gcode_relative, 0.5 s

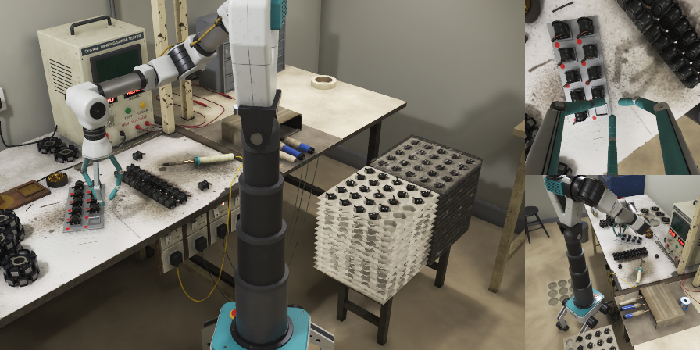R 470 -26 827, 1 1 -100, -95 31 -1, 30, tips 0 -22 199, 17 10 199, -19 11 199. Base. Camera -202 1388 1785, 12 -85 -51, -99 -14 0

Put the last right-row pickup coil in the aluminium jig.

G91 G1 X-91.7 Y-75.2 Z-1.1 A-0.3 B0.0 C35.8 S31.8
M100 (thumb) 0.0 0.4 0.9
M100 (index) 1.6 0.9 0.4
M100 (middle) -0.8 -0.3 1.0
